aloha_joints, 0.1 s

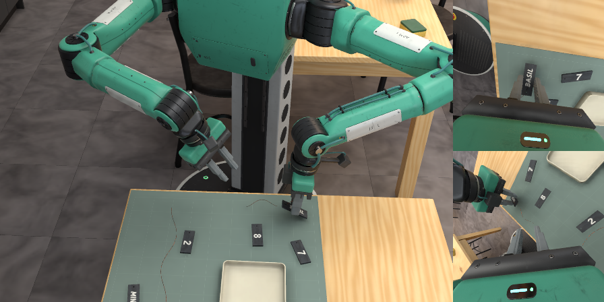R joints 87 3 -85 74 -70 74 2, 558 187 152, -26 45 -85, 86 -29 -42, 26. L joints 99 69 -113 119 87 -71 160, 487 336 38, 4 -8 -100, 94 34 1, 24. Torso joints 564. Camera 1530 641 1071, -71 -33 -63, -42 91 0
[1.729, 1.200, -1.968, 2.084, 1.517, -1.234, 2.796, 0.22, 1.526, 0.051, -1.475, 1.297, -1.219, 1.293, 0.033, 0.24, 0.564]

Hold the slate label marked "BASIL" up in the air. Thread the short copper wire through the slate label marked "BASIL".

[1.732, 1.136, -1.986, 2.072, 1.485, -1.325, 2.787, 0.00, 1.530, 0.057, -1.473, 1.295, -1.213, 1.301, 0.027, 0.24, 0.564]
